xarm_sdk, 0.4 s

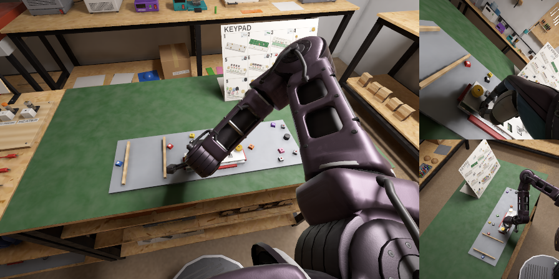R 427 -125 45, 5 -1 -100, 95 -30 5, 5, tips 13 26 104, 13 50 105, 5 38 54, -8 35 48, -18 34 44. Base. Head -24 52. Camera 120 -33 557, 57 -25 -78, -40 -92 0
arm.set_servo_cartesian([427.1, -125.4, 45.3, 177.2, 0.0, 72.7])
arm.set_gripper_position(53)
arm.move_thumb(13.0, 26.1, 104.2)
arm.move_index(13.2, 49.6, 105.3)
arm.move_middle(5.4, 37.8, 54.4)
arm.move_ring(-8.2, 35.4, 47.9)
arm.move_little(-18.0, 34.5, 43.5)
base.move(0.0, 0.0, 0.0)
head.move(-23.6, 51.6)

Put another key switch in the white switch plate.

arm.set_servo_cartesian([427.0, -125.1, 46.4, 177.2, 0.1, 72.7])
arm.set_gripper_position(102)
arm.move_thumb(13.6, 22.7, 104.2)
arm.move_index(13.2, 52.6, 105.3)
arm.move_middle(5.4, 37.9, 54.4)
arm.move_ring(-8.3, 35.6, 47.7)
arm.move_little(-17.7, 34.5, 43.5)
head.move(-23.5, 51.6)
